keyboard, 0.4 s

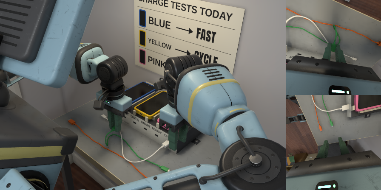R 94 493 570, 0 100 0, 66 0 75, 33. L -90 572 734, -1 100 -1, -79 0 61, 15. Base. Camera 1476, 0 52 85, 100 0 0

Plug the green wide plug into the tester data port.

L> d37 f12 w24 e5 x15
